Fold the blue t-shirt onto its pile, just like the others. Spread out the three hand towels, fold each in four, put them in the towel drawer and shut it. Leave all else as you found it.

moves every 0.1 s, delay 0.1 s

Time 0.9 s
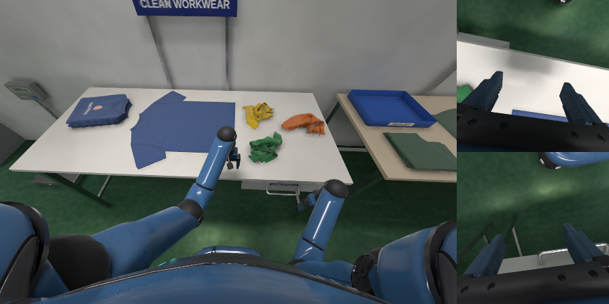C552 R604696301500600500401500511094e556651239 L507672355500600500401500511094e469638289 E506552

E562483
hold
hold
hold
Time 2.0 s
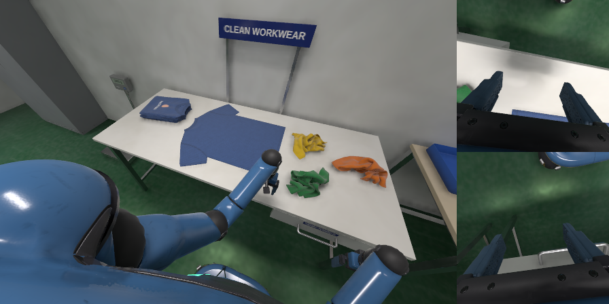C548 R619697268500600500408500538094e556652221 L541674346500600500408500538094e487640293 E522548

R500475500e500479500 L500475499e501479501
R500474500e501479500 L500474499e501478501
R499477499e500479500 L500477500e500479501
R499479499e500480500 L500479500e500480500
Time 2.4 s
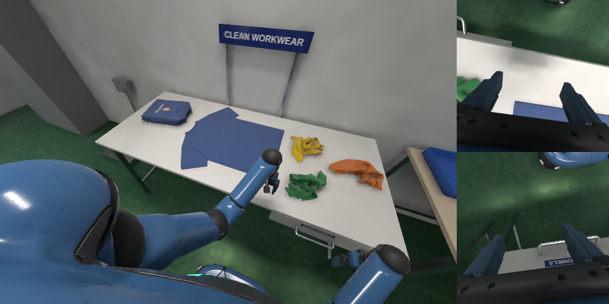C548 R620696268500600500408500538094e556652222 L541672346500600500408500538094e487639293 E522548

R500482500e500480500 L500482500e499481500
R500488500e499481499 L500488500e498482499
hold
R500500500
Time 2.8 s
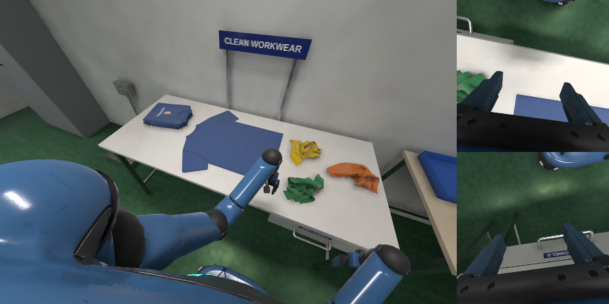C548 R619697268500600500408500538094e556652221 L541674346500600500408500538094e487639293 E522548

hold
hold
hold
B501502500
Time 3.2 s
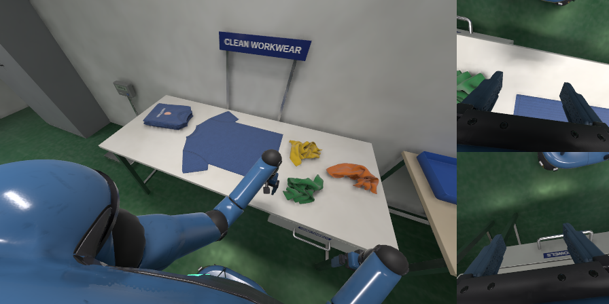C548 R620698268500600500408500538094e556652221 L541674346500600500408500538094e487640293 E522548

B503508500
B507518500
B512528500
B517537500
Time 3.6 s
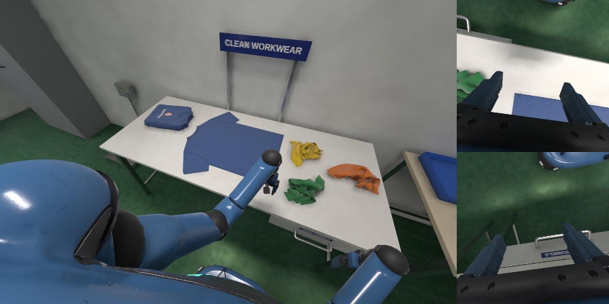C548 R619698269499600500408499538094e554652223 L541674347500600500408499538094e485640295 E522548

L496501504 B520546500
B522552500
B524556500
B525558500
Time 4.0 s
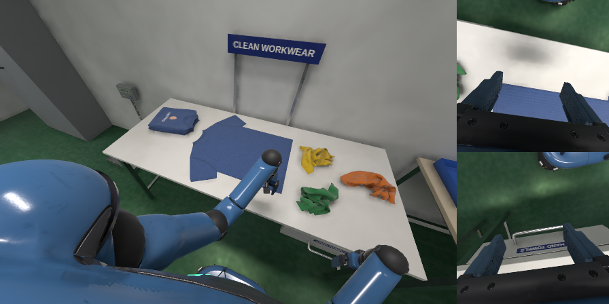C548 R619698268500600500408500538094e556652221 L541674346500600500408500538094e487640293 E522548

B525559500
B525557500
B524555500
B521550500
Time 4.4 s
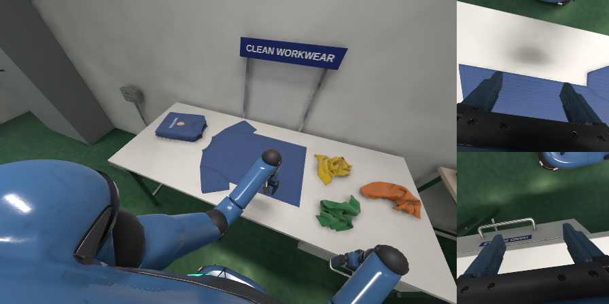C548 R620697268500600500408500538094e556652221 L541674346500600500408500538094e487640293 E522548

B518543500
B515534500
B511525500
B506515500
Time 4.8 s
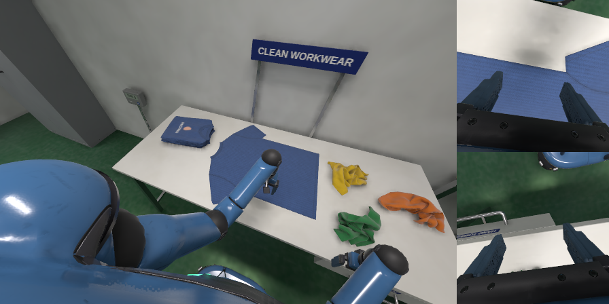C548 R620697267500600500408500538094e557652220 L542674346500600500408501538094e488640292 E522548

hold
hold
B500500500
E488502
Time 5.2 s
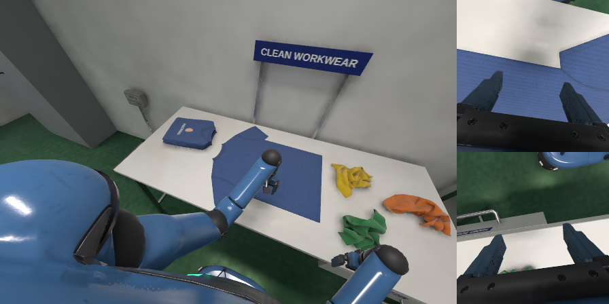C548 R620697268500600500408500538094e556652221 L541674346500600500408500538094e487640293 E522548

E463507
E435512
E421514
E428513
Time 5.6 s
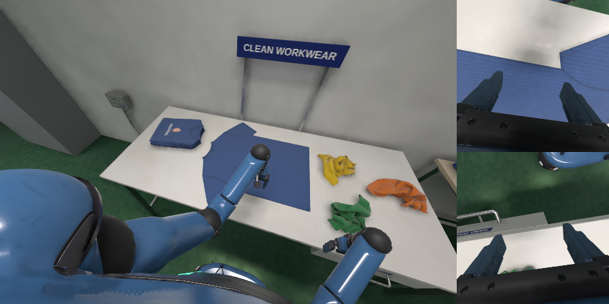C549 R614697283500600500403500526094e557652229 L526674351500600500403500526094e479639291 E515549

E453508
hold
hold
hold
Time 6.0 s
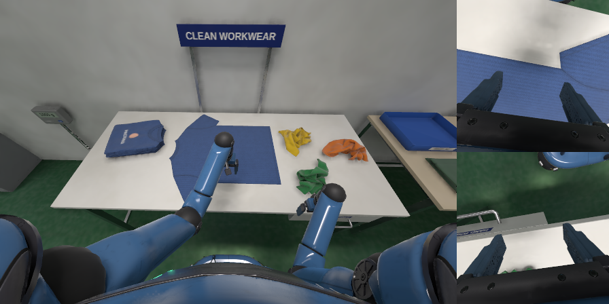C552 R596696311500600500400500502094e554651244 L495673355500600500400500502094e464638285 E500552

hold
hold
hold
R498496504500495500496 L496501498500502500496
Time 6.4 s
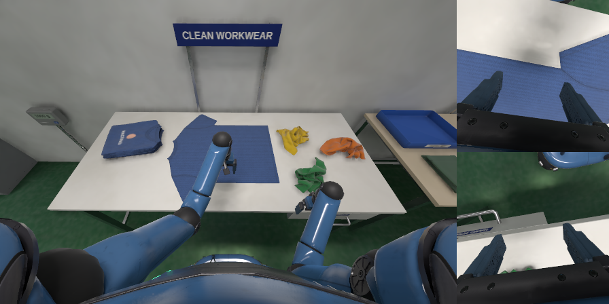C552 R596696311500600500400500501094e555651244 L494673355500600500400500501094e464638285 E500552

R495492509500489500492 L491502496500503500492
R492488516500487500500 L485504493500504500500
R490485521500487500488 L478507491500504500488
R488487524500487500500 L472509488500504500500
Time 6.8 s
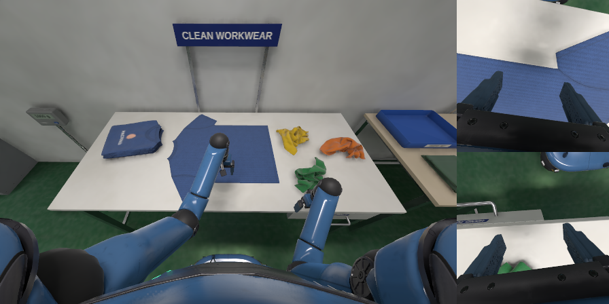C552 R594693316500600500401500488091e556651247 L490674353500600500400500505093e461640283 E500552

R487491525500487501496 L468510486500504500496
R485495528501488501500 L465511484500504500500
R483498531501488500496 L464511483500504501496
R479499536500487500500 L463511483500504501500
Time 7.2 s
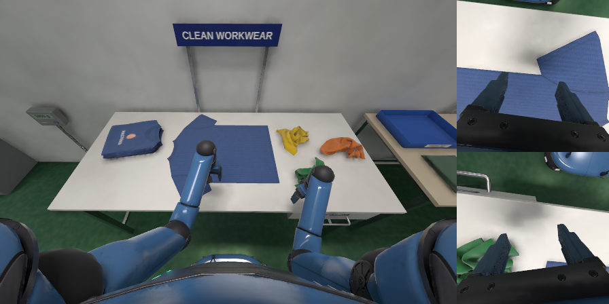C552 R588689327500600500405500469078e558650255 L476678347500600500401500511078e454645274 E500552

R477499540500487500496 L462512484500504500496
R475499543500488500500 L464512485500504500500
R475499542501488500496 L467510485500504501496
R478499538501487500500 L471509487500504501500
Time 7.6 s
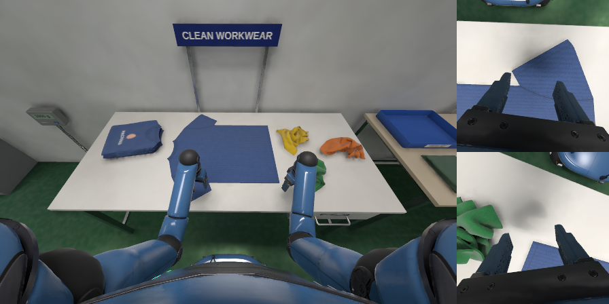C552 R578689344500600500413500451070e560647269 L460683340500600500402500517070e448648265 E500552

R481499532501487501496 L476507489500503501496
R486499524500488501500 L484505492499503501500
R491500516500488500500 L490503495499504500500
R496500507501493500500 L495501498
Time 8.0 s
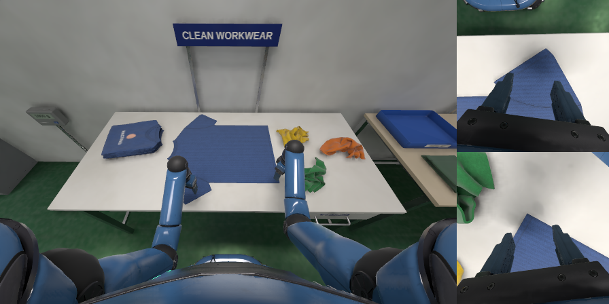C552 R570688359500600500424499435062e559642281 L449687336500600500403500523062e446649259 E500552

R499499502501498500500
L500500499
hold
R500501500
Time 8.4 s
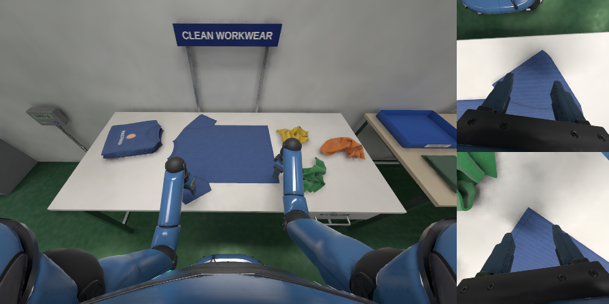C552 R569688361500600500429500430062e558641282 L448687335500600500403500525062e445650258 E500552

R499505501 L499505500
R499510501 L498511500
R499517502 L496519500
R499523504 L494525500
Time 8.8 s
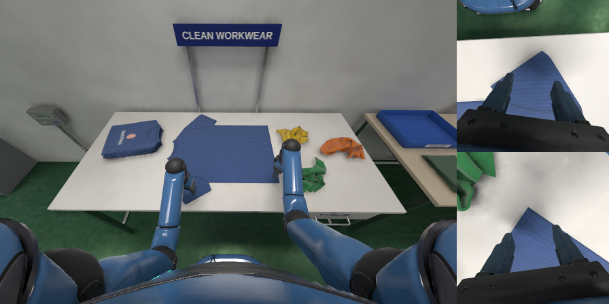C552 R569691361500600500429500430062e558641282 L447689335500600500403500525062e445650257 E500552

R498525505 L494528500
R498526504 L494528501501500500500
R499523503 L495525501
R499518502 L497520500
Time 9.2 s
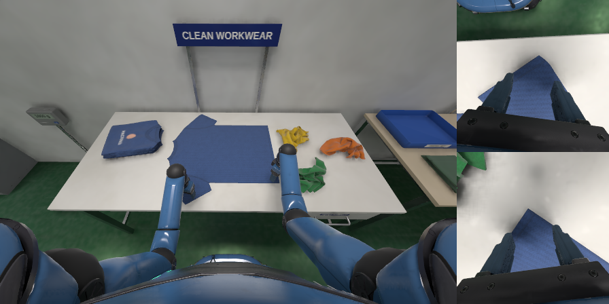C552 R568702363500600500429500430062e558640284 L445702335500600500403500525062e445650256 E500552

R500513501 L499514499
R500509500 L500509499
R500507500 L500507500
R500506500 L500507500
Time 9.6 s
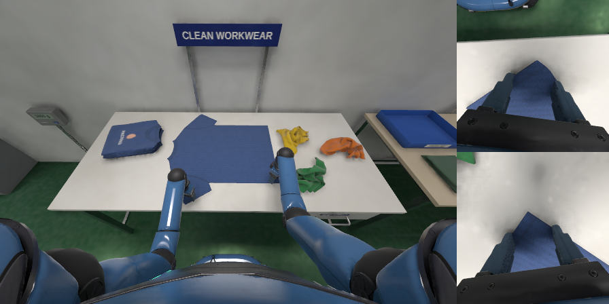C552 R568709364500600500429500430062e558640285 L444708335500600500403500525062e445650255 E500552

R500505500 L500505500
R500506500 L500506500
hold
hold
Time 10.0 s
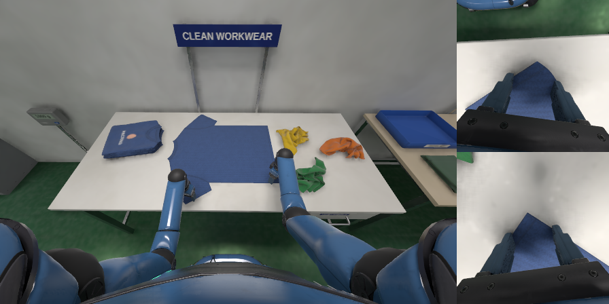C552 R568710365500600501429501430062e558640286 L444709336500600501403500525062e445650256 E500552

R500504499499500500496 L500504500499500501496
R500503499499500500490 L500503500499500501490
hold
hold
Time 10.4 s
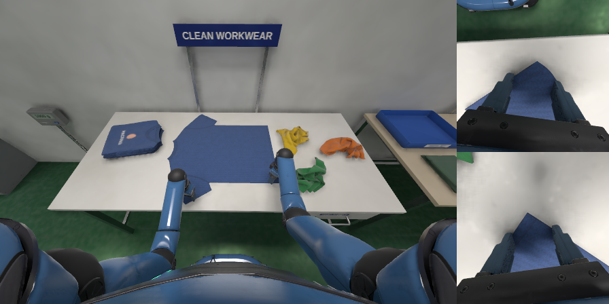C552 R568709364500600501429501430062e558640285 L444709336500600500403500525061e445650256 E500552

hold
R500503499499500501494 L499503500500500501494
hold
R500503499499500500497 L499503499500500501497
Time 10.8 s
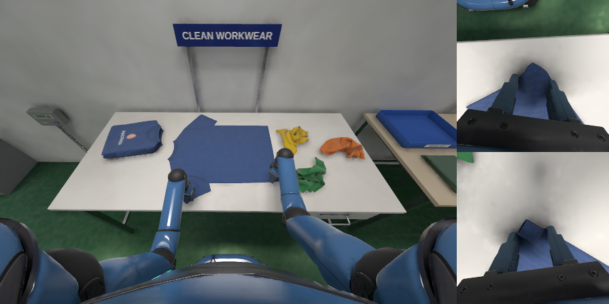C552 R568709364500600501429500430047e558640286 L444709336500600501403500525046e445650256 E500552

hold
hold
R499503499499500500496 L500503500499500500496
hold
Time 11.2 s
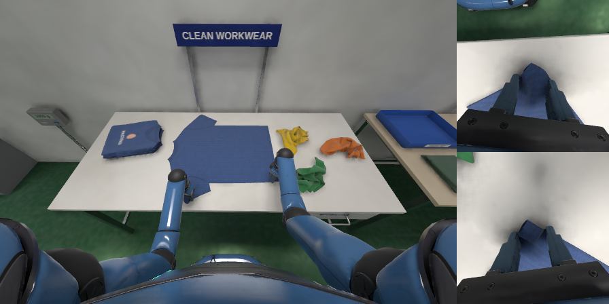C552 R568709364500600501429501430040e558640285 L444709336500600501403500525039e445650256 E500552

R500503499499500501497 L499503500500500501497
hold
hold
R500503499499500500496 L500503499500500500496
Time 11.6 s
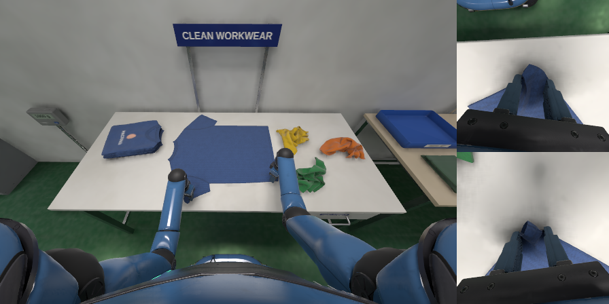C552 R568709364500600501429500430037e558640286 L444709336500600501403500525037e445650256 E500552

hold
L499503500499500501500
R499503499499500500494 L499503500499500501494
hold
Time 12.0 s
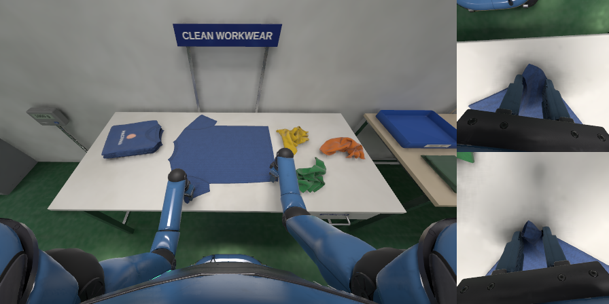C552 R568709364500600501429500430028e558640286 L444709336500600500403500525027e445650256 E500552

R500503499500500500497 L500503499500500500497
hold
hold
R500503499499500501496 L499503499499500501496
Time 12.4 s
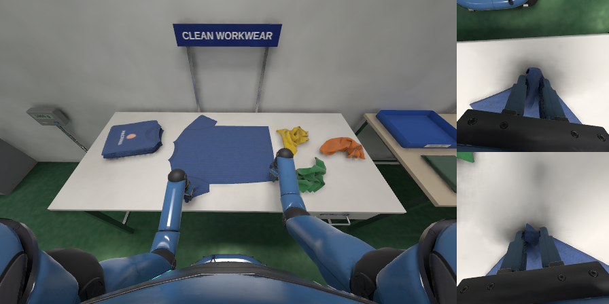C552 R568709364500600501429501430025e558640285 L444709336500600501403500525024e445650256 E500552

hold
R500503499499500500497
R499503498499500500494 L500503500500500500494
R499503498
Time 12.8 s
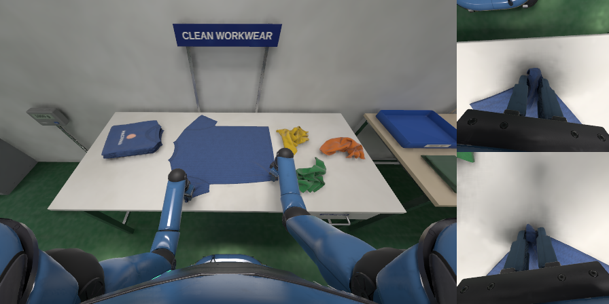C552 R568709365500600501429501430015e558640286 L444709336500600501403500525015e445650256 E500552

R500503499499500500497 L499503499500500501497
R500503499
hold
R500503499500500500494 L500503500499500500494
